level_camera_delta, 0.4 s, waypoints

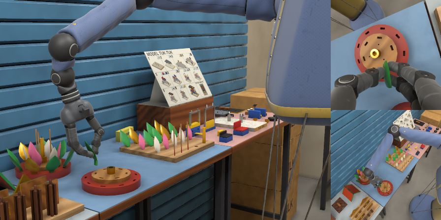R -252 401 1402, 30 95 3, -79 26 -55, 1, tips 0 -12 176, 15 11 178, -15 11 177. Base. Camera 503, 0 19 98, 100 1 0

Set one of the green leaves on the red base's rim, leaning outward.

R485528444498485501499t500513494i500491496m500491496 B500500500
